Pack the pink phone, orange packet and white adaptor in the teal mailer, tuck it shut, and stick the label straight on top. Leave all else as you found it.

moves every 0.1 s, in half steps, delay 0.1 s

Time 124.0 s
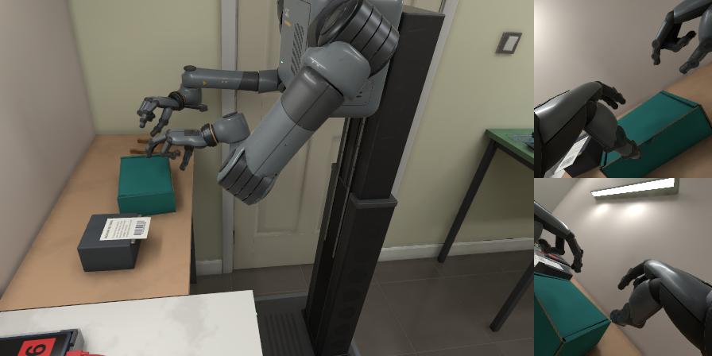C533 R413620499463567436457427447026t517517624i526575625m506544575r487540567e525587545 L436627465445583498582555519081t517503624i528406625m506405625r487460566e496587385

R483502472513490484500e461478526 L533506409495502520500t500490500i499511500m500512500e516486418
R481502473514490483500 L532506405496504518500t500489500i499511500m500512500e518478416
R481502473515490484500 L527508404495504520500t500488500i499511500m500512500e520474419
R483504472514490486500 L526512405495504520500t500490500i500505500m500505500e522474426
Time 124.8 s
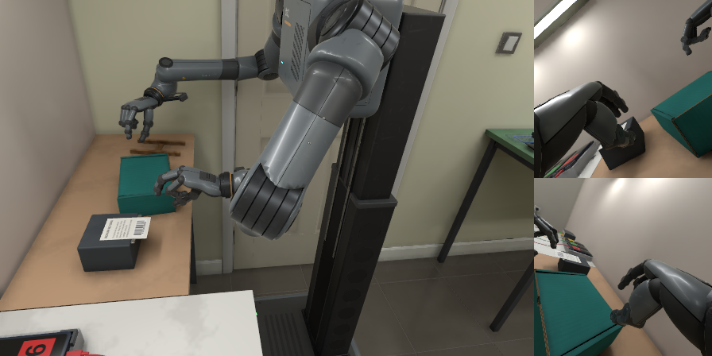C533 R406623488490585448452450428026t517517624i526575625m506544575r487540567e506579553 L447631425423564497563577510037t517481624i526428625m506427625r487460566e504578352

R483504475513492484500 L506522422496502516500t500499500i500500499m500501500e517480469
R486504478511492486500 L499522438497502511500t499500500i500499500e511488480
R488502480510494490500 L492518459499502507500t500501500m500499500
R491502486507496493500 L491512480
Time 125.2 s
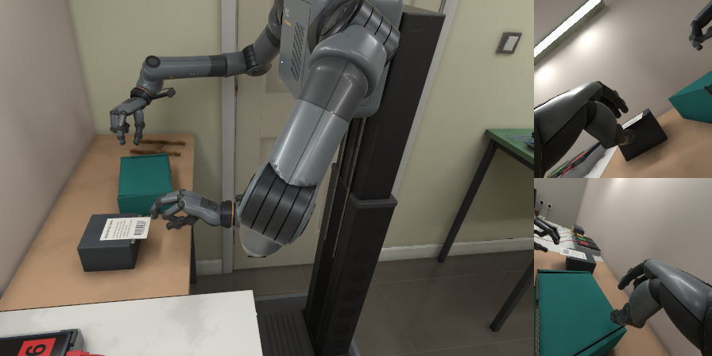C533 R403624483502590456451462421026t517517624i526575625m506544575r487540567e495576552 L447636409417556497555583507034t517479624i526428624m506429625r487460566e508574345

R496500493504498496500 L493506493499500501500
hold
hold
hold
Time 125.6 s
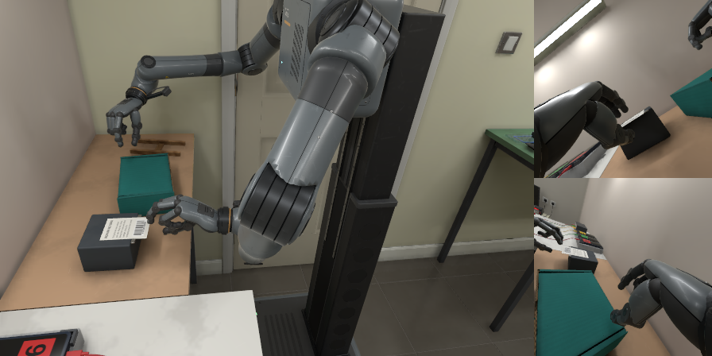C533 R402624481505591458452466419026t517517624i526575625m506544575r487540567e492575551 L446637408416555497555584507034t517478623i526428625m506428624r487460566e508574345

L490500499t500498500i500503500m500502500
L477502497t500495500i500505500m500504500
L467504496i500505500
L463504495t500496500i499505500m500504500
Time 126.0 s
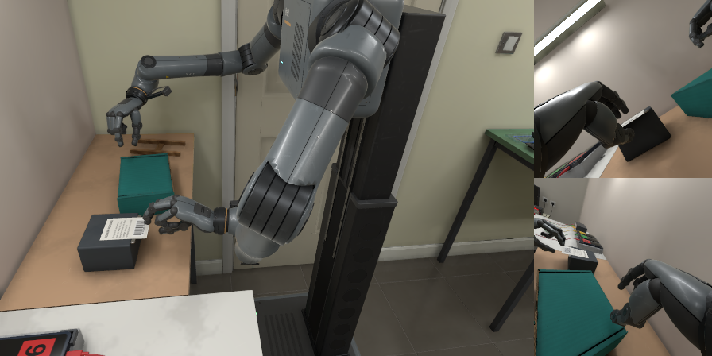C533 R402624481505591458452466420026t517517624i526575625m506544575r487540567e492575551 L443638407416555497554584507028t517475623i526431625m506430624r487460566e507574345

L470502496t500497500i500505500m500504500
L479502496t500497500i499505500m500504500
L489500500t500497500i499506500m500504500
Lt500496500i499506500m500504500
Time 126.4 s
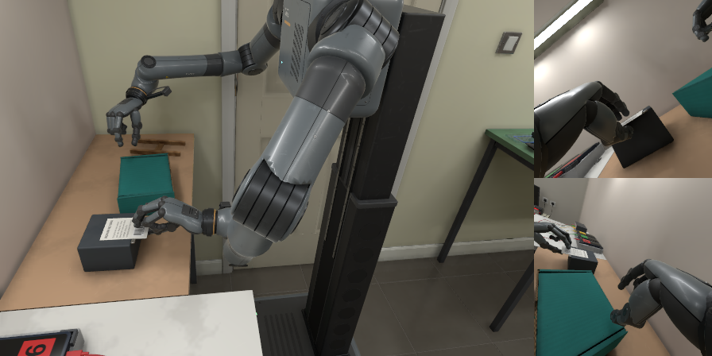C533 R402624482505591458452466420026t517517624i526575625m506544575r487540567e492575551 L437638406416555497555584507019t517472623i525437625m506435624r487460566e505573346

L500500500t500496500i499506500m500504500
Lt500496500i499506499m500504500
Lt500496500i499506499m500504500
Lt500496500i500505500m500504500
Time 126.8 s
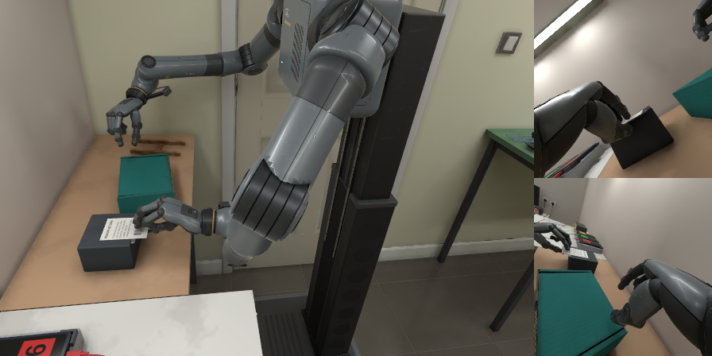C533 R402624482505591458452466420026t517517624i526575625m506544575r487540567e492575551 L437638407416555497555584507008t517467623i524445624m506440624r487460566e505573346

Lt500496500m500504500
Lt499500500i500499500m500504500
L499500499t500501500m500505500
Lt500499499i500501499m500502500
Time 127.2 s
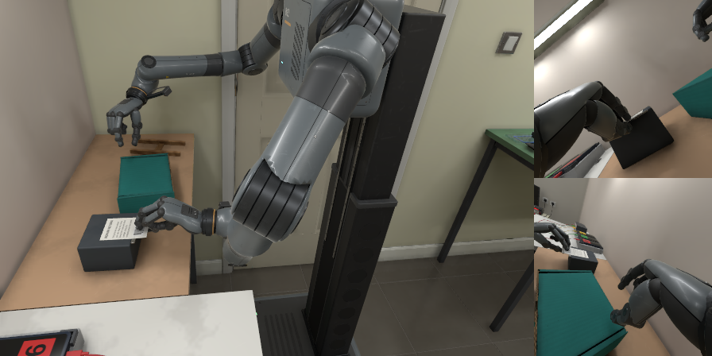C533 R402624482505591458452466420026t517517624i526575625m506544575r487540567e492575551 L437638407416555497555584507003t517465624i524446625m506445624r487460566e505573346

Lt501493498i500505499m500501499
L500500500t501487497i499507498m500502498r500500497
L500498500t501486496i499508497m500504497
L503494500i499509497r500500497
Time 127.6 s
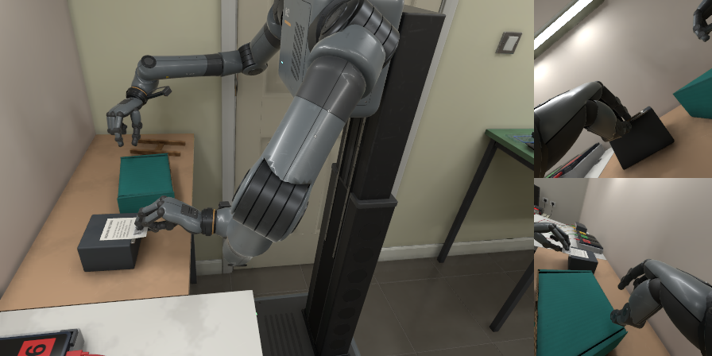C533 R402624482505591458452466420026t517517624i526575625m506544575r487540567e492575551 L437638406416555497554584507000t517462623i524447625m506446624r487460565e505573346

L506488500t501490497m500505498r500500497
L514478503r500500497e497488489
L521464504i499509496r500500497e498482484
L524452504t501491497i499509497m500504498r500500497e504476479
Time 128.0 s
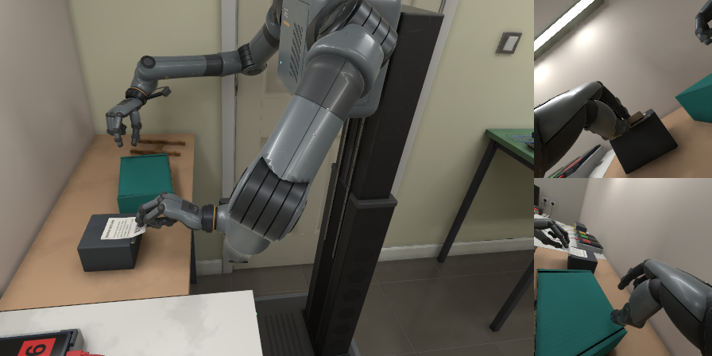C533 R402624481505591458452466420026t517517624i526575625m506544575r487540567e492575551 L438634407416555497555583507000t517460623i524448625m506447624r487460561e505572345

L518444507i499509497e504476479
L504444518500498500500r500499498e496482487
L492448534500496497500
L481464562501496496500
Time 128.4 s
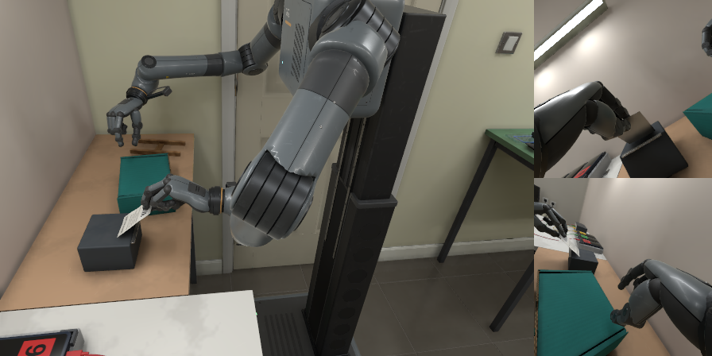C533 R402624481505591458452466420026t517517624i526575625m506544575r487540567e492575551 L441623409417555496555583507000t517461623i524449625m506447624r487459558e505567341

L475482585501494496500r500499499
L471492598503494494500e465546572
L471496601501492493500e463544581
L470498602501494493500e467542588
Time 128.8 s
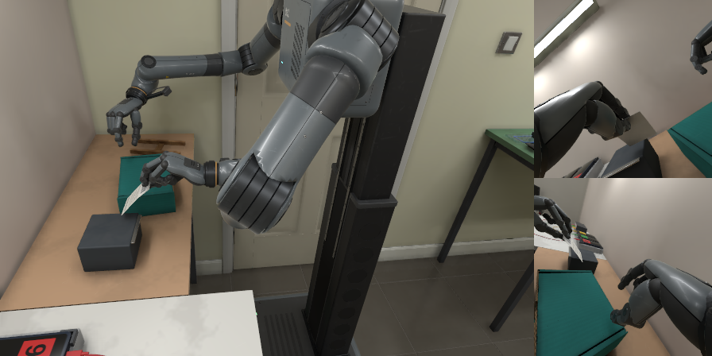C533 R402624481505591458452466420026t517517624i526575625m506544575r487540567e492575551 L435619427419558493558581511000t517461623i524449625m506447624r487458557e500574350

L469500601501494493500e474538592
L469498601501494493500e477530598
L471496601501492493500e481524602
L471496601503492494500e484518602
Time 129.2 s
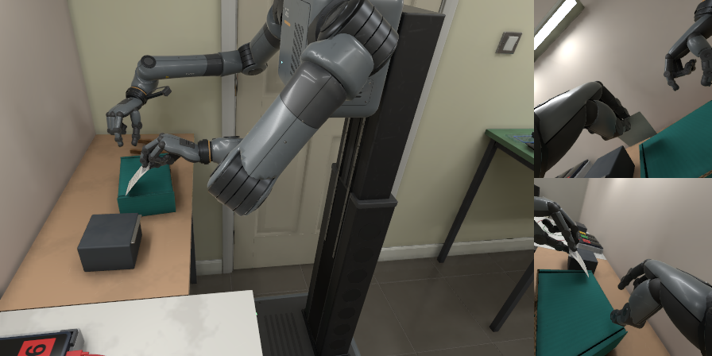C533 R402624482505591458452466420026t517517624i526575625m506544575r487540567e492575551 L429619449423562489561578515000t517461623i524449625m506447624r487458557e494582370

L473498594503494494500e488510598
L477498575503496494500
L485498552501498496500
L492498526
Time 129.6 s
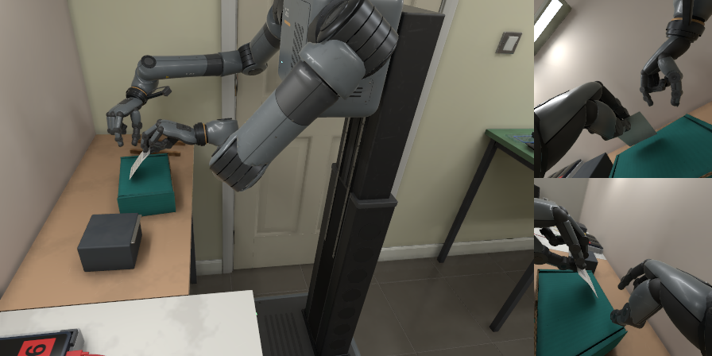C533 R402624482505591458452466420026t517517624i526575625m506544575r487540567e492575551 L424619467426566486563575519000t517461623i524449625m506447624r487458557e492584391

L499498507
hold
hold
hold
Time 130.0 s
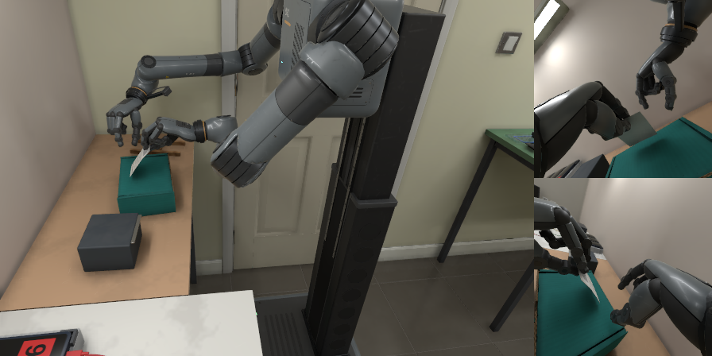C533 R402624481505591458452466420026t517517624i526575625m506544575r487540567e492575551 L423618469426566486563575519000t517461623i524449625m506447624r487458557e492584395

hold
R501502490 L494508497504496504500
R503506480 L491516494506494508500
R503508472 L494522494506494508500t502491497i499509496m500503499r500499499
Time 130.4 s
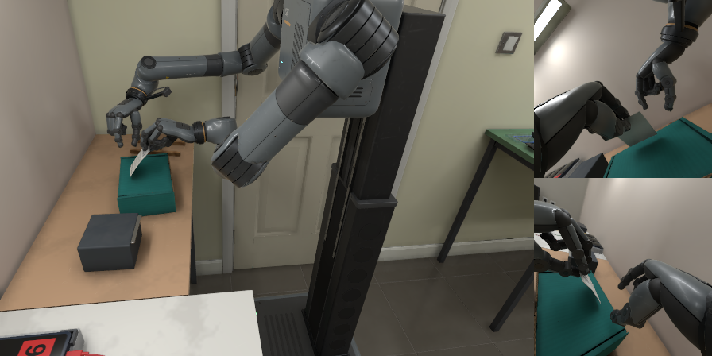C533 R402624480505591458452466420026t517517624i526575625m506544575r487540567e492575551 L422619469425565486562576521000t517461623i524449625m506447624r487458557e492585395

R501508470 L503528497504496507500
R503508469500498500500 L514532503
R503508469 L520534505
R503510469 L518536507
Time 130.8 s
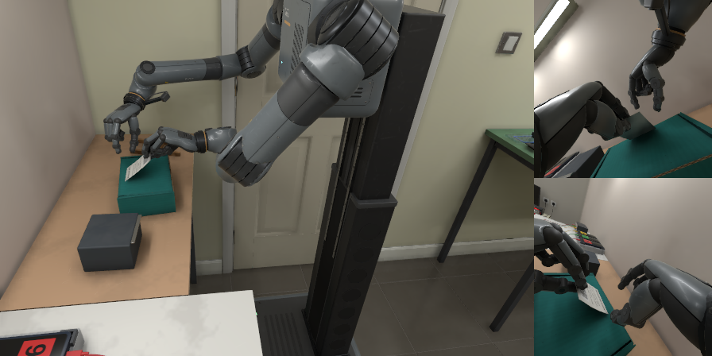C533 R403626474506591458452466419026t517517624i526575625m506544575r487540567e490577548 L423625469423562486558578525000t517461623i524449625m506447624r486457556e495586399

R503510469 L516538504
R503510469 L511534503
R504514467 L509528503
R507522470 L504518501
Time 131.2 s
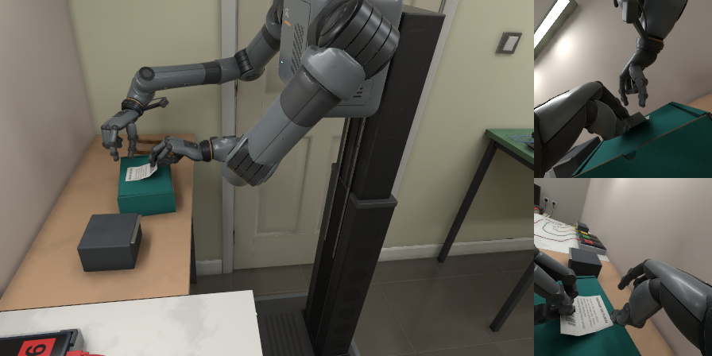C533 R403629467506591458452466419026t517517624i526575625m506544575r487540567e489578545 L426633470423562486558578524000t517461623i524449625m506447624r486457556e498588402

R510532476 L503508500
R510536487
R507530496
L500500500
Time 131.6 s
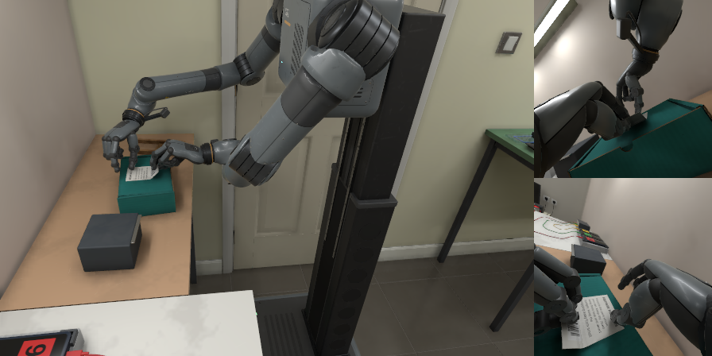C533 R405635463506591458452466419025t517518624i526575625m506544575r487540567e489581542 L427635470423562486558578524000t517461623i524449625m506447624r486457556e499589404

R507504501
R516496504t499497501
R527490507t500496501
R530498510t500496500 L500500500
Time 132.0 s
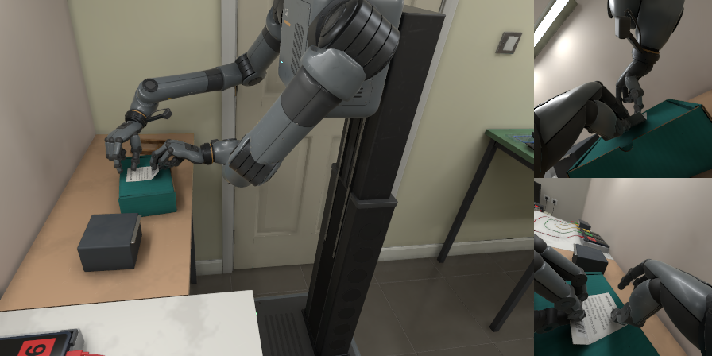C533 R407635463506591458452466419025t517518624i526575625m506544575r487540567e490581543 L427635470423562486558578524000t517461623i524449625m506447624r486457556e499589404

R526510508t500499500
R516516504
R507518501
R503518500
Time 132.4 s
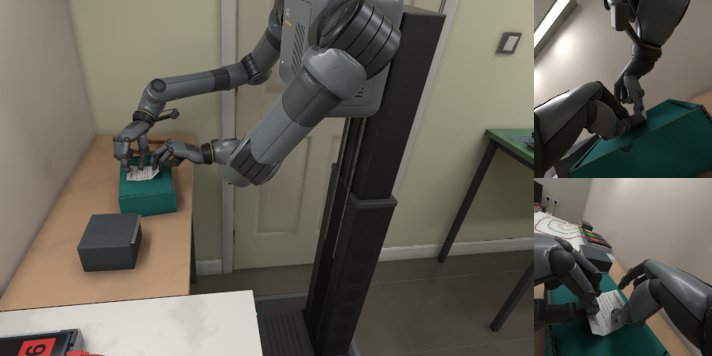C533 R411635465505591458452465419022t517521623i526575625m506544575r487540567e495581545 L427635470423562486558578524000t517461623i524449625m506447624r486457556e499589404

Rt500495500
Rt500493501
Rt499492501
Rt499491501 L499500501501500499500t502493498i499507497m500502499
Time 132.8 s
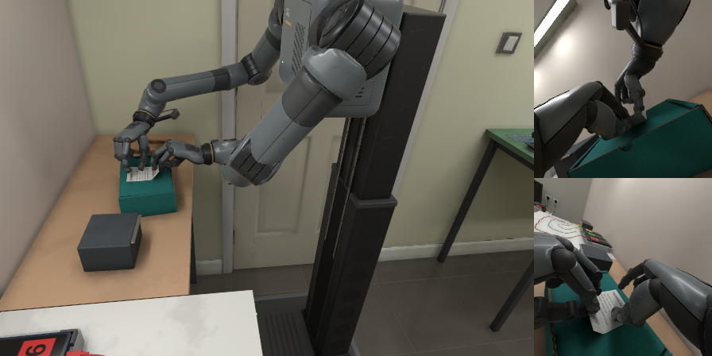C533 R411636465505591459452466419021t518522623i526575625m506544575r487540567e495581545 L427635470423562486558578524000t517461623i524449625m506447624r486457556e499589404

Rt499490501 L497498500507502490500t501498499i500502499m500501499e490496482
L496496499513506481500t500501500i500499500m500499500
Rt498489501 L496492499515508476500t500501500i500499500
Rt498488501 L497492497517510472500t500502500i500498500m500498500
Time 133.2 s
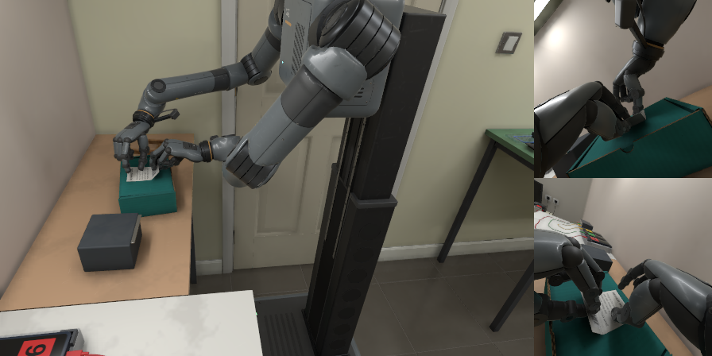C533 R411636465505591459452466419022t518521623i526575625m506544575r487540567e494581545 L427635470428569492565571527000t516462623i524449625m506446624r486457556e498588400

Rt498488501 L497494497518510470500t500502500i500497500m500497500
Rt498488501 L499494499518510470500t501505500i501492500m500494500r500501502
Rt497487501 L500496500517510469500t501512500i501486501m500489501r500501505
L500496500517510469500t501513499i501488500r500501505e497496463
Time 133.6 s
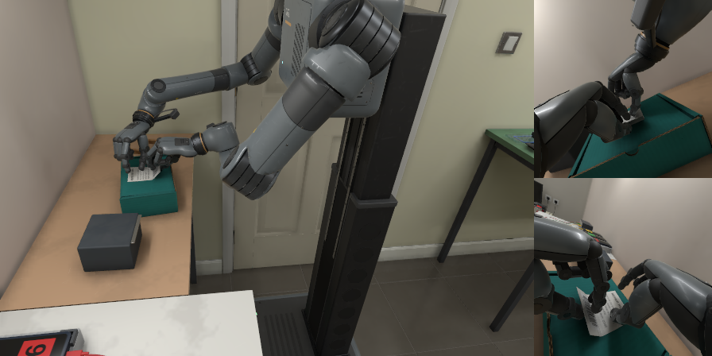C533 R411635465506591459452466419024t519519623i526575625m506544575r487540567e494581545 L427634470446584506581551529008t516467624i524443624m506442624r487458557e497588390

L500498500518508470500t501512499m500493500r500501505
Rt494489501 L500498500518508470500m500497500r500501505
Rt492490500 L506498503519510469500t500506500r500501505
Rt491491500 L510498504519510469500e500494472
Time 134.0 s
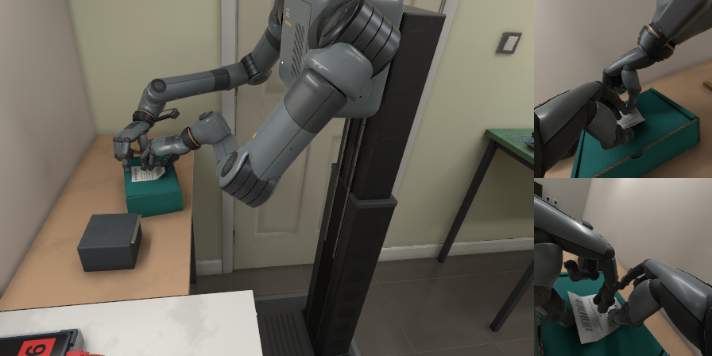C533 R412635465506591458452466419027t522516624i526575625m506544575r487540567e495581546 L427634470466592520592528529026t518476623i525433624m506433624r487459564e497588384

Rt489492500 L511498506519510469500
Rt491492500 L504504501515510470500t499497501
L501512501512508476500t500493501
Rt493491499 L500518503510504484500
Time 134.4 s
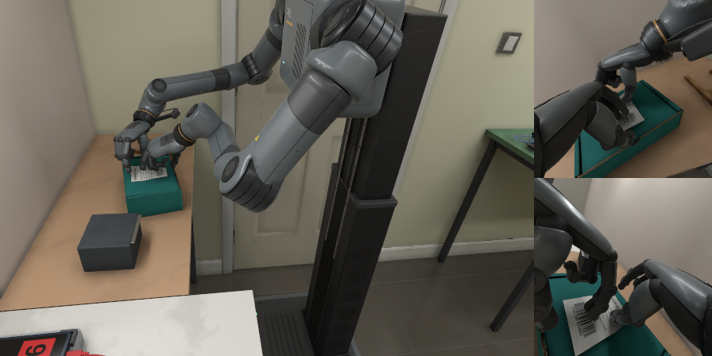C533 R412635465506591459452466419026t517517624i526575625m506544575r487540567e494581546 L431634471488593534597504524029t517479623i525433624m506433624r487460566e497587378

L500522503506502491500t500496500
L499522501
Rt494491500
hold
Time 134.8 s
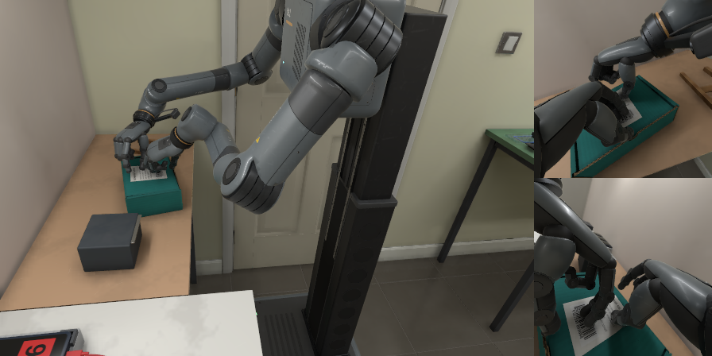C533 R412635465506591459452466419026t516517623i526575625m506544575r487540567e494581545 L431636472493593537597499522024t517474624i525433624m506434623r487460566e498587378

L500516500m500499502
hold
R497518503t495491500 L499514499t500503500i500496500m500494503
R497508503 L499504499t500509500i501490500m500487503
R497494503 L499490499t500510500i501490500m500484502
R497476506t497491501 L497474497m500483502e493492493
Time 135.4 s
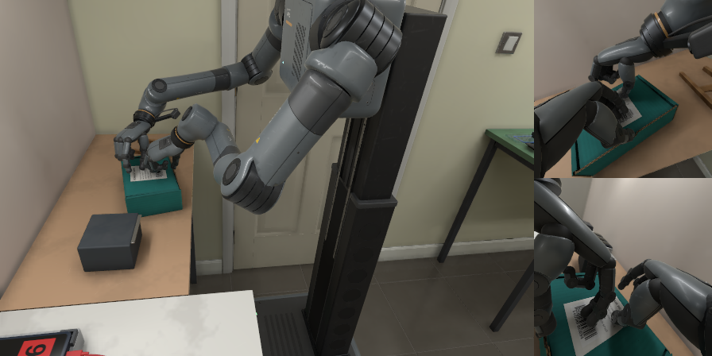C533 R412635465506591459452466419027t514516623i526575625m506544575r487540567e495581546 L432636472493593537598498522035t517479624i526427625m506428625r487460566e498587378

R497460509 L503460494m500493500e490488487
R497450523t501499501 L517452483m500502499
R498450540t503503500 L529452467m500505499
R495450559t503505500 L539456452m500506499
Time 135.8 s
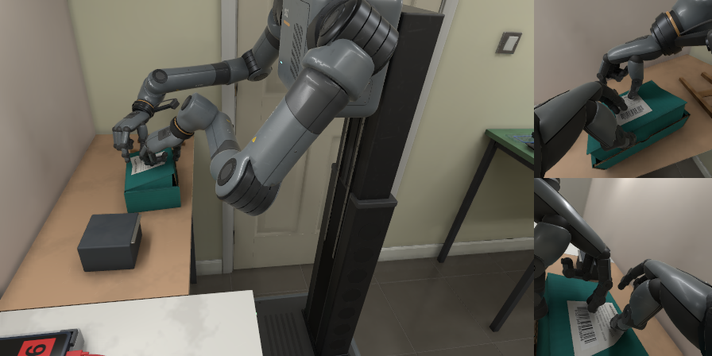C533 R411627469506591458452466419035t513508624i526575625m506544575r487540567e495579549 L433627469494593537597498522047t517484624i526423624m506418625r487460566e497585374

R491452572t502507499 L547460443499500499500
R491456578t502507499e509466534 L550462440m500504500e532490439
R492460574t502507499 L549466441e530486440
R494470558 L538472453m500500501
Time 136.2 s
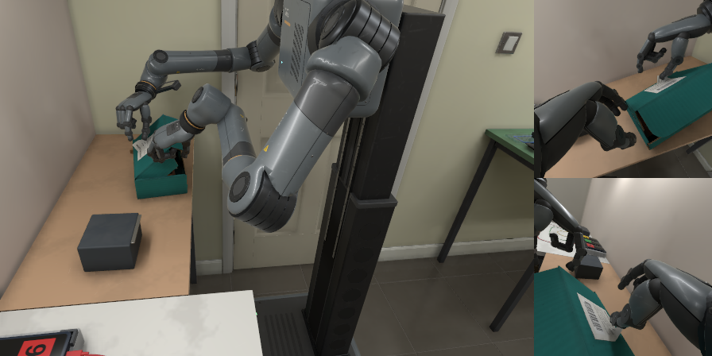C533 R410618484505591458452465419028t516515623i526575625m506544575r487540567e498573556 L443618457494593537597498522045t517484624i526422624m506423624r487460566e503584363

R496480538t501502500 L527482467m500499500
R497490520 L513490484
R499498507
hold
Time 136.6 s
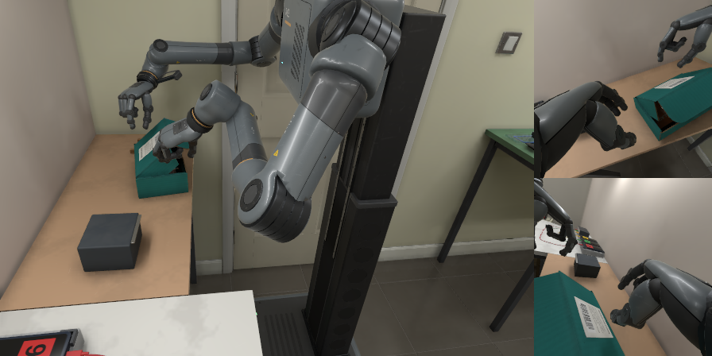C533 R409614491506591458452466419025t517518623i526575625m506544575r487540567e499569559 L448614451494593537597498523045t517484624i526422624m506423625r487460566e507582355

L500502500
hold
Lt500503500i501496501m500504498
Lt499511501i501487502m500519488
Lt500521500i502481501m500527472
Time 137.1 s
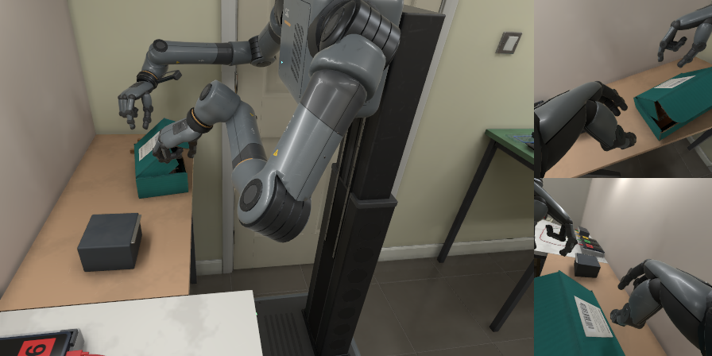C533 R409614491506591458452466419025t517518623i526575625m506544575r487540567e499569559 L448615451494593537597497523046t517485624i526422625m506424624r487460566e507582355

Lt500523498i502478498m500527459
Lt501518497m500514465
Lm500505480
Lm500501492
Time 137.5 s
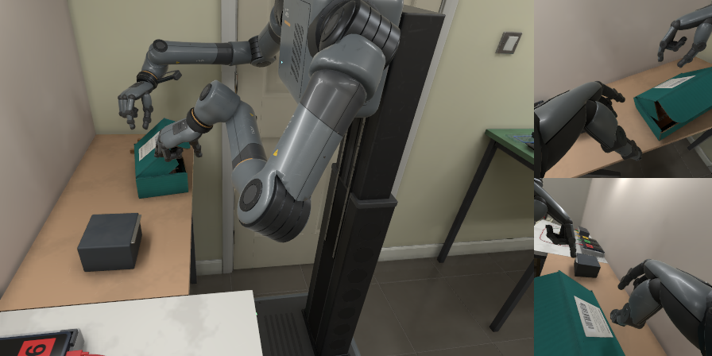C533 R409614491506591458452466419025t517518623i526575625m506544575r487540567e499569559 L448615451494593537597497523066t517509623i529397624m506455583r487460566e507582355

hold
hold
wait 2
R499500501499500501500 L497502503500498500500t500497501
R497498506494504506500 L479520513501490499500t500487502i500506501
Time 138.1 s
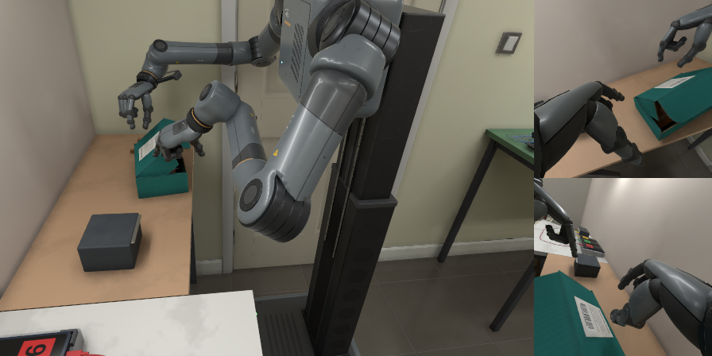C533 R409614491506591458452466419025t517518623i526575625m506544575r487540567e499569559 L448615451494593537597497523071t517513622i529395624m506456575r487460566e507582355

R493498510487506510500 L459540524501480496500t500482502i499511501
R489496514482508513500 L445556536503472494500t500485501i499512501
R485498519479510516500 L441562543503470494500t500489500i499511500e473520577
R485498519479512516500 L454558536501478496500t500488500i499511500
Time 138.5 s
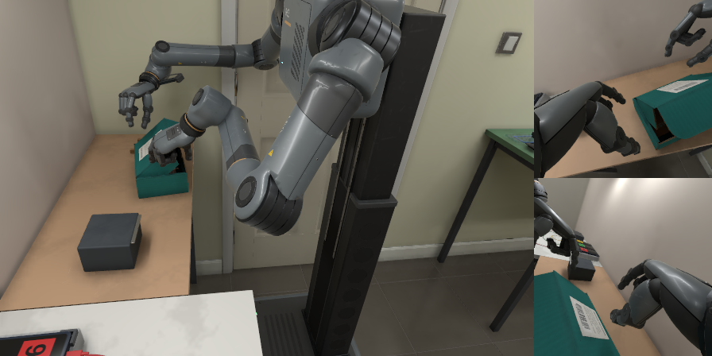C533 R407613492498587451452456424025t517518623i526575625m506544575r487540567e502572558 L440622456492593537594494535049t517497624i528406625m506456575r487460566e505587365

R487496516479512516500 L472548526500486497500t499492500i499510500
R490496513483510514500 L487536516500494500500t499494500i499511500
R494498509489506511500 L494524511i500504500
R497498503493502507500 L499514504t500499500i499505500
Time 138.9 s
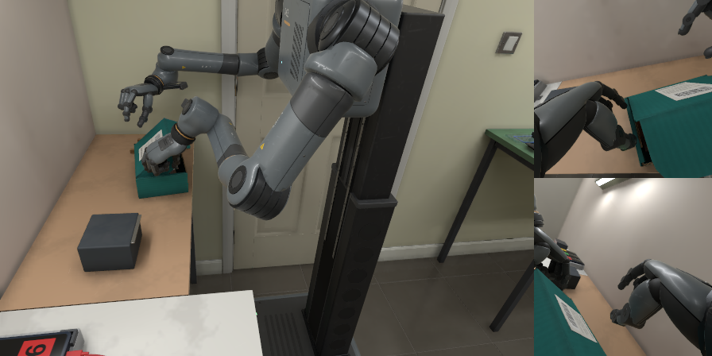C533 R404612496484578439452440436025t517518623i526575625m506544575r487540567e508578554 L433633463490593536589492545032t517486624i527419625m506456575r487460566e502589376

hold
Lt501498500i500503500
R500500500 Lt501497499i500504499
L500500500t500492499i499509498m500500497r500500498
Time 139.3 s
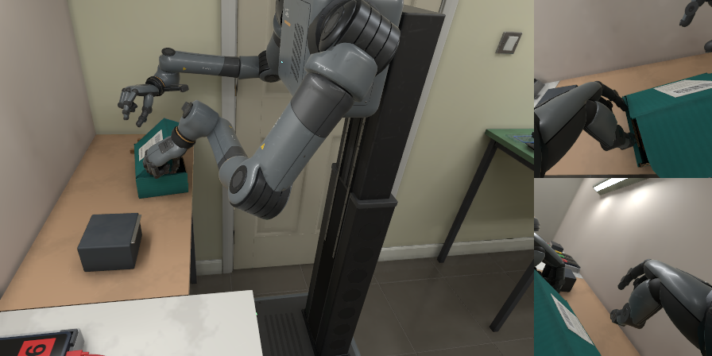C533 R403612496481575437453437438025t517518623i526575625m506544575r487540567e508580552 L432635463490593537589492545028t517485624i526424625m506456575r487460566e502589376

L499504501t500499500i500500499m500499500r500500501
L497510503i500497501m500500501r500500501
L497516503r500500501
L499518501500502500500
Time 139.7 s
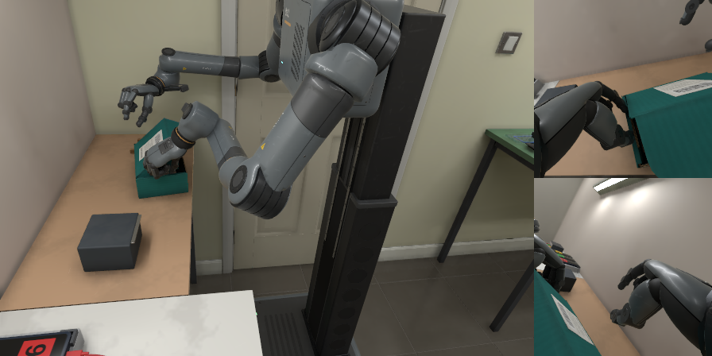C533 R403612496481575437453437438025t517518623i526575625m506544575r487540567e508580552 L432636463490593537589492545023t517481623i526427624m506456574r487460567e502589377

L500516497t500501500
L500518492i500499500
L497518483
L495518473499498496500i500498500
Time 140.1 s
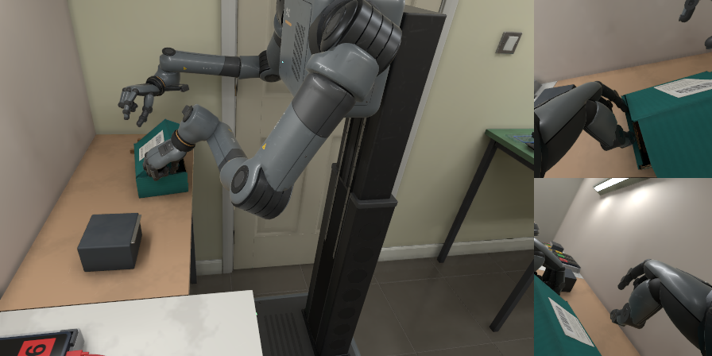C533 R404612496481575437453437438025t517518623i526575625m506544575r487540567e508580552 L432637463489592537589493544025t517483624i526426625m506456575r487460567e502589377

L495514468e504494476
L494510463500498497500i500496501e503492472
L494500463i500499500
L495498465
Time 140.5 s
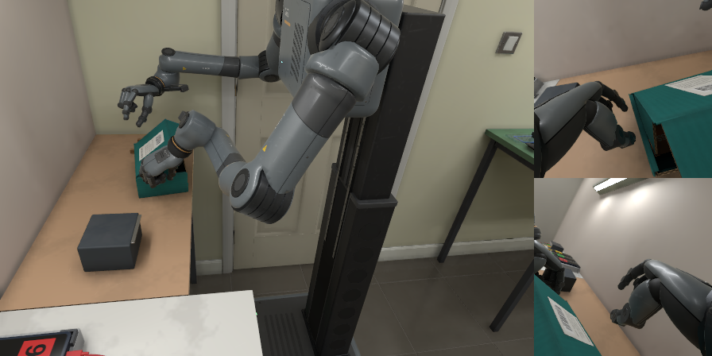C533 R403612496481575437453437438025t517518623i526575625m506544575r487540567e508580552 L430639457490593536589492545026t517483624i526424625m506456575r487460567e503588372

L497498466i500501500
L494500466500498500500
L494500466
L494500466
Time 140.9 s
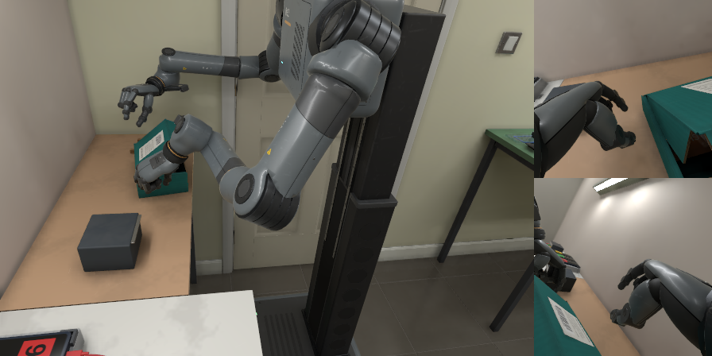C533 R403612496481575437453437438025t517518623i526575625m506544575r487540567e508580552 L429639450489592536589492546026t517483624i526425625m506456575r487460567e505587367

L495500465
L495500468e504490476
L495500473e500490480
L496500482500498500500
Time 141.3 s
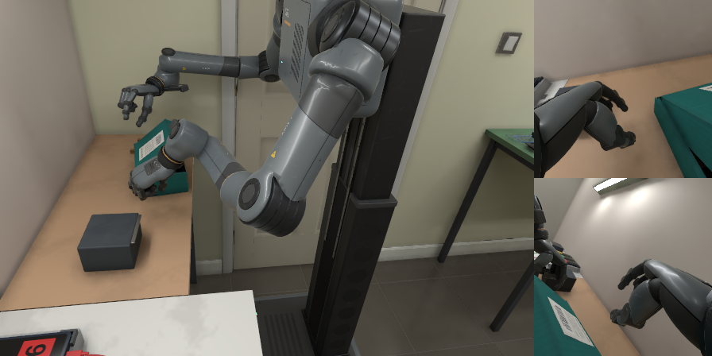C533 R403612496481575437453437438025t517518623i526575625m506544575r487540567e508580552 L428639443489592537588492546026t517483624i526425625m506456575r487460567e507586362

hold
L500500497
hold
hold
hold
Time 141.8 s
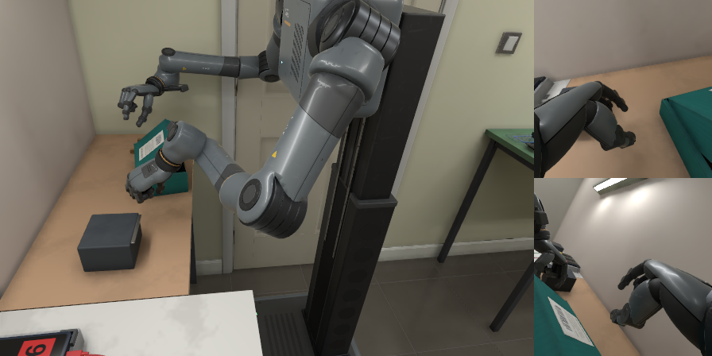C533 R403612496481575437453437438025t517518623i526575625m506544575r487540567e508580552 L428639440489592536588492547026t517483624i526425625m506456575r487460567e507585360

Re503510489
Re507524473
Re507532465
R500500500e505528469
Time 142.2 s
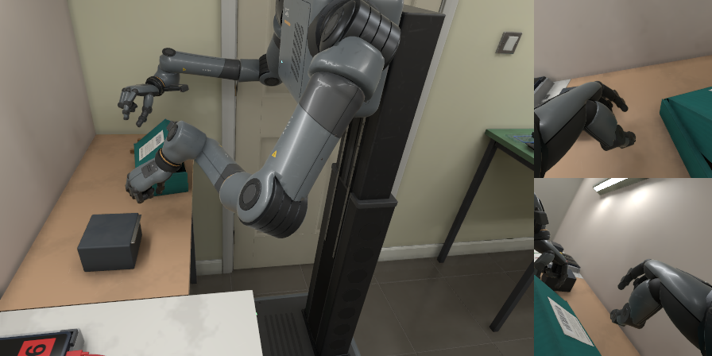C533 R403612496481575437453437438025t517518623i526575625m506544575r487540567e509582550 L427639440489592536588492547026t517483624i526425625m506456575r487460567e507585360

Re503514483
hold
hold
R503508517507508499500 L501502507
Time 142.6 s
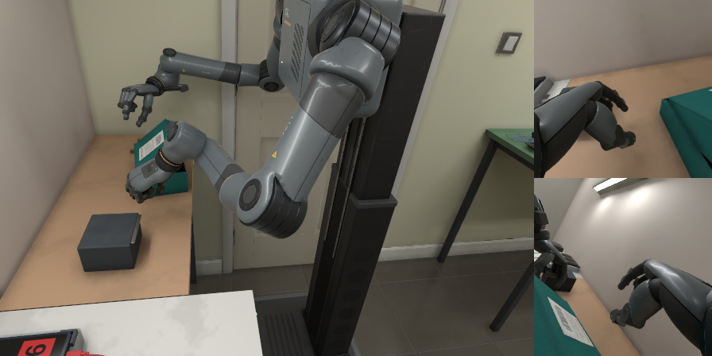C533 R403612496481575437453437438025t517518623i526575625m506544575r487540567e509586546 L427639440489592536588492547026t517483624i526425625m506456575r487460567e507585360

R506514534514518494500 L503504514497502500500
R510520549520524494500 L503504520
R510522555521526496500 L502502524496500501500
R509524559523528494500 L502504524496500501500
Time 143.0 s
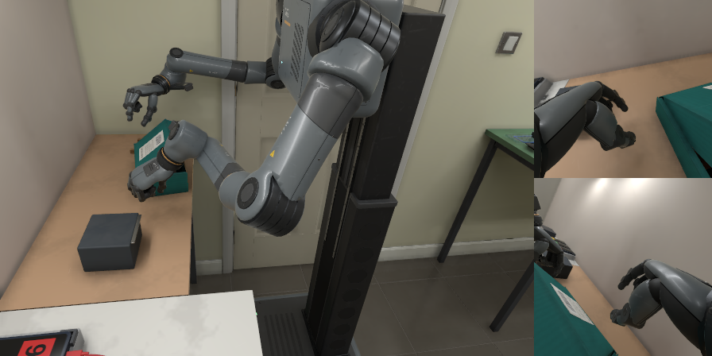C533 R405615504476582449443445439025t517518623i526575625m506544575r487540567e515584549 L428640443489593535588493546026t517483624i526425625m506456575r487460567e506586362

R509526559524528493500 L502504524497502500500
R508528558524528493500 L502506521497502500500
R508528555523526494500 L502506524
R509530548518522496500 L503506523497500500500
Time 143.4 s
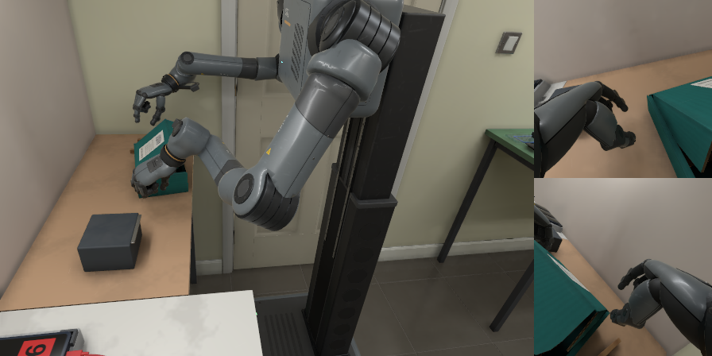C533 R406621518472591469428459444025t517518623i526575625m506544575r487540567e523580554 L428641448489594533589494546026t517483624i526425625m506456575r487460567e504587367

R510536538516518496500 L503506523496500501500
R513546524510512498500 L502504524496502501500e487500519
R513556513 L500504523e487500519
R511560506 L500506523497500500500e489502520
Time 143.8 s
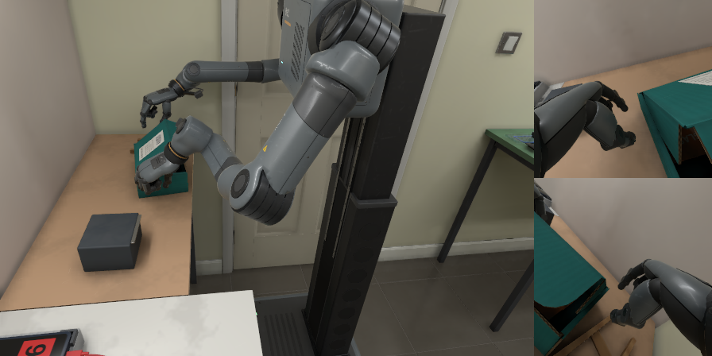C533 R409630525471594480421465449025t517518623i526575625m506544575r487540567e528580554 L429642453489595530589496545026t517483624i526425625m506456575r487460567e503588371

R513558504501500499500 L503506523496500501500e492502523
R514554503 L503504523
R514548500 L502504521497502500500
R510532493 L497504517
